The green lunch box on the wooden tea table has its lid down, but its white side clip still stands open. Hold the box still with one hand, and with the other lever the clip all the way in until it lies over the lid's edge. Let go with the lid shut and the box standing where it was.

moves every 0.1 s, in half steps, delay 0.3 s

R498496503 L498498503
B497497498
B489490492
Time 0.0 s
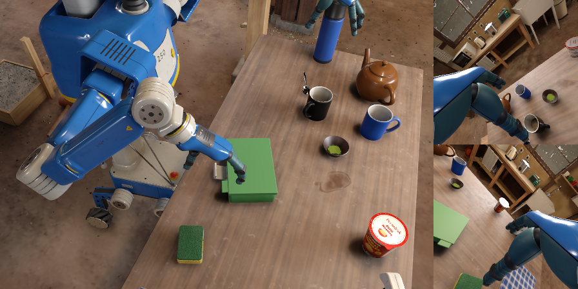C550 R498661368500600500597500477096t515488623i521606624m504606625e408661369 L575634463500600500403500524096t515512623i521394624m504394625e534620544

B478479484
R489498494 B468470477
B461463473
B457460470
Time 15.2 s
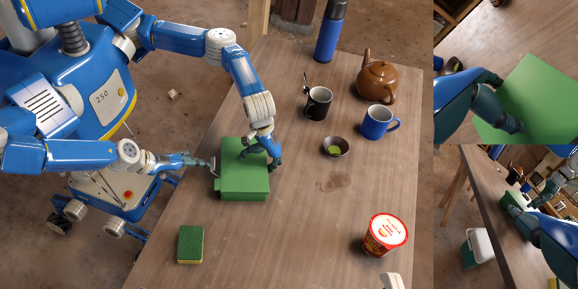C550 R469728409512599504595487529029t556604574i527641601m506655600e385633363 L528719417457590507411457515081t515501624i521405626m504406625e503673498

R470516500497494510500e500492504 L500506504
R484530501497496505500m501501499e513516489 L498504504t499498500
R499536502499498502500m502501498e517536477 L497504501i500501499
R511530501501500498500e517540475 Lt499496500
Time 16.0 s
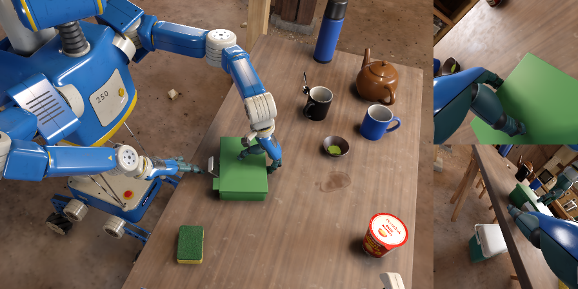C550 R464735409506600503594493534028t556604574i527641601m504653602e386638360 L529721417456590508412456517082t515503624i521408625m504406625e503674498

R515462506501506498500 L498502504501500498500t500493501
R516460504 Li500499500
R521466500 L504502502t500493501
R526476498 L508502502
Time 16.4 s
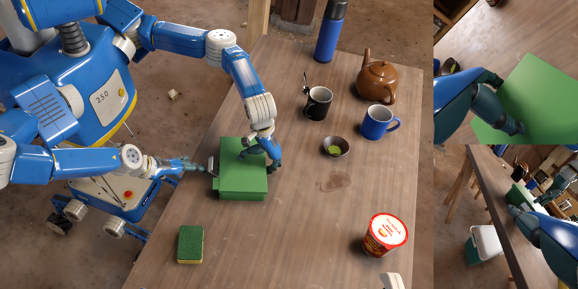C550 R468732410509599504595490530028t556604574i527641601m504653602e387637361 L528721417456590508412456517082t515503624i521407625m504406625e503674498

R530486495m500502499 L516502499499496497500t501493501
R528492494 L521504500499494497500
R524494492 L521504500t501493501
R522492496m499503496e513502500 L509504500500496500500t501493501
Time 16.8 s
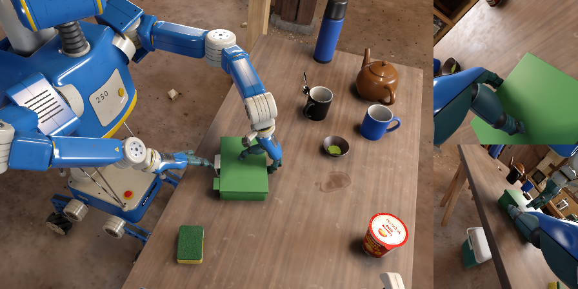C550 R473727409509600503595490529027t556604574i527641601m505652603e390631366 L529721417456590508412456517081t515502624i521406625m504406625e503674497

R522490498 L491506500
R522488500m498505494 L477506501i500501501
R526486502m497507492e517492511 L470508500t503495501i500503501
R524488501m496510488e515496510 L470510500t503498500i500507501
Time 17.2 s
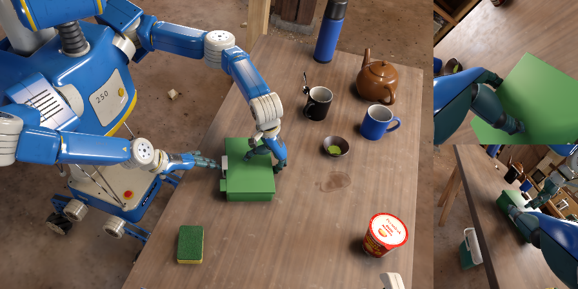C550 R478726408509600503595490529026t556604574i527641601m505649607e392630367 L532720416456589507412455514080t514500624i521404625m504406625e502674495

R518494500m495514484e513496509 Li500507502m500502501
Rm494518481e513494509 L480512499t502498500i500511503m500505501
R508498502500502500500m494517484 Lt502496500m500507501
Rm493521478
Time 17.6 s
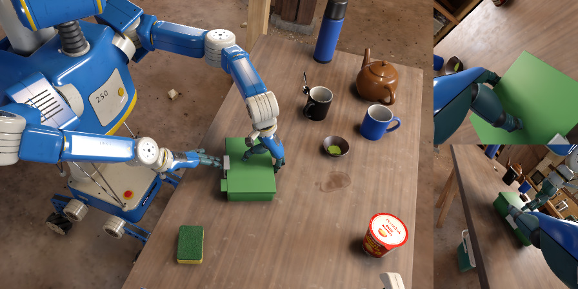C550 R481724408510599504595489530021t556604574i527641601m509640614e394630368 L530720417457590506411457513084t514495624i521395623m504397624e503674497

Rm492519481 Lt501498501
Rm492523474 Lt502500501i501512503m501507501
R499496502m491524472 L492512498t502501501i501511503m501506501
R479498500m490524470e480510487 L510512498t502507500i501507502m501503501
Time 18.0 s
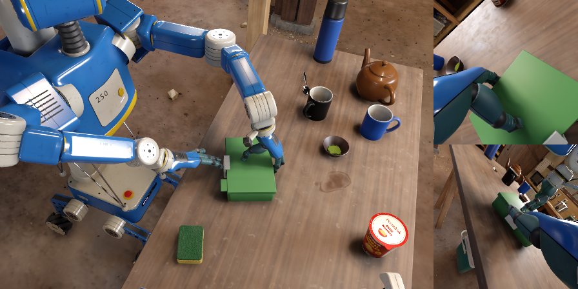C550 R481724408511599504595489530022t556603574i527641600m509640614e394630367 L530720417458590506411457513085t514495624i520394623m503396624e503674497

R460494499499502502500m489522469e458512480 L523506499t502512500i501501502m500499501
R448486500497502505500e447510481 L531494501500502500500t501513499i501499501m500495501
R445474501496502512500m501500501e444508486 L532466503t500511498i500497500m500496500
R452450502493500517500m506494511e445508489 L523426503t500506498i500498500
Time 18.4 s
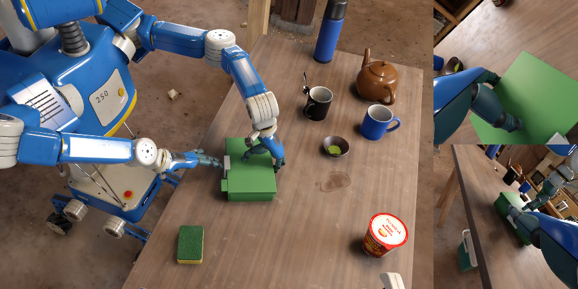C550 R477724408510599503595489530030t556603574i527641600m502657597e389632365 L532720416456590507411456514087t515500625i521398624m504399625e502674495

R458432503495500518500m506492512 L512400502t500503499
R464424504498498512500m504494509 L504390502t500499500
R473428504 L498396504
R483440502501500498500 L494414503
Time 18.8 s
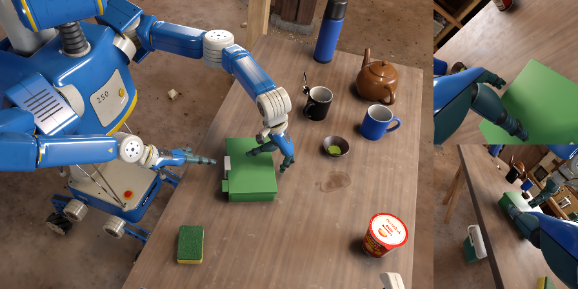C550 R467717407502600500596498529032t556604574i527641600m502660593e376634362 L537711416456590507411456514096t515513623i521395625m504394625e500667491

R490456502m500501498 L494438503
R495476502 L498470504
hold
Rm500501498
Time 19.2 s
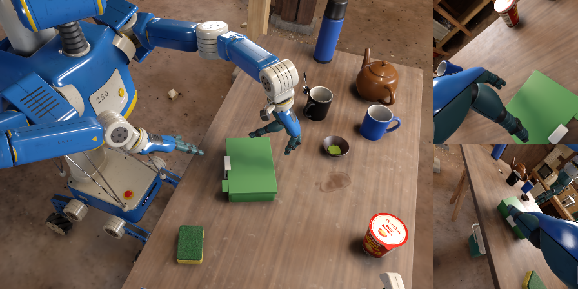C550 R462704407500600500596500530029t556604574i527641600m504654602e368637360 L537692416457590507411456514096t515512623i521396625m504394625e496658487

Rm500501498
Rm500502497
hold
Rm500503496
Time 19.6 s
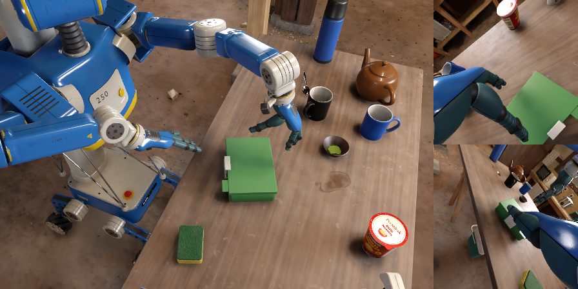C550 R462702407499600500596500530028t556604574i527641600m504652605e368637360 L537690416457590507411456514096t515512623i521396625m504394625e495657487

hold
hold
hold
hold
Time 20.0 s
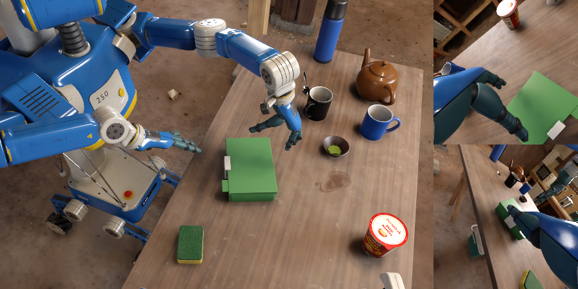C550 R462702407499600500596500529027t556604574i527641600m504651605e368637360 L537690416457590507411456514096t515512623i521396625m504394625e495657487

hold
hold
hold
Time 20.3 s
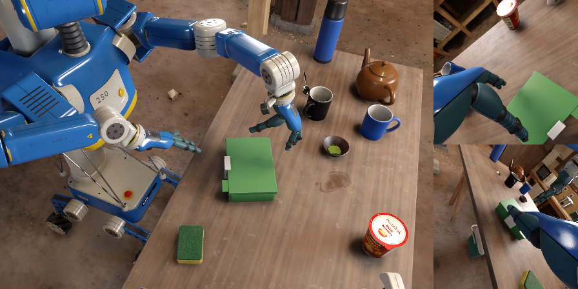C550 R462702407499600500596500529027t556604574i527641600m504651605e368637360 L537690416457590507411456514096t515512623i521396625m504394625e495657487

hold
hold
hold
hold
hold
hold
Ri500502497
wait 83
Ri500500499
hold
hold
Ri500501499
Ri501504495
hold
hold
Ri500503496
hold
hold
hold
hold
hold
hold
hold
hold
hold
hold
hold
hold
hold
hold
hold
hold
hold
hold
hold
hold
hold
hold
hold
hold
hold
hold
hold
hold
hold
hold
hold
hold
hold
hold
hold
hold
hold
hold
hold
hold
hold
hold
hold
done
